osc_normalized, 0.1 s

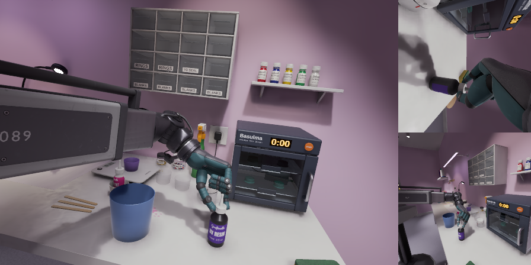R 604 114 97, -18 -65 -74, 96 -26 0, 4, tips 15 30 122, 15 65 123, 7 33 70, -8 28 64, -17 30 57. Camera 288 -213 360, 57 80 -21, 82 -56 10

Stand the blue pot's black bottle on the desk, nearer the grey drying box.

[0.000, 0.000, 0.000, 0.000, 0.000, 0.000, 0.89, 0.000, 0.000, 0.000, -0.006, 0.005, 0.000, 0.000, 0.000, 0.000, 0.000, 0.000, 0.000, 0.000, 0.000, 0.000]
